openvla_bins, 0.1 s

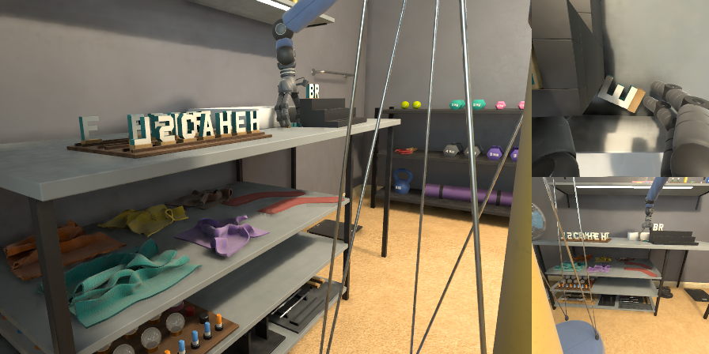R 108 -228 1437, 10 99 9, -58 13 -80, 87, tips 0 -54 177, 15 60 178, -15 52 178. Base. Camera 906, -2 -98 -21

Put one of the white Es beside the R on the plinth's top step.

128 128 128 128 128 128 127 128 131 128 128 128 128 128 124 128 128 128 128
